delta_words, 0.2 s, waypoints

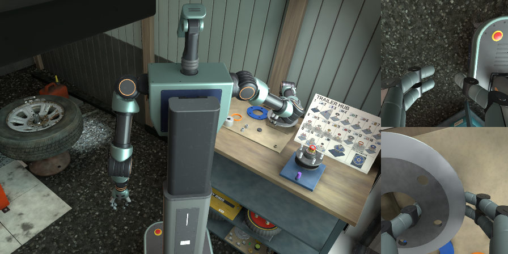R 590 1113 1512, -2 100 -2, -72 -3 -70, 54, tips 0 -37 145, 12 34 146, -12 34 146. L -309 1434 1089, -12 99 -3, 99 12 5, 30, tips 0 24 145, 12 -23 147, -12 -23 147. Base. Camera 2028, 4 62 79, 100 -6 0

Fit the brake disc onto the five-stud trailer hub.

R left 20 up 32 away 1 cw 1 tipright 1 close 15t500539485i500469490m500468490 L near 1 tipaway 0 open 1t500500500i500500500m500500500 B500500500
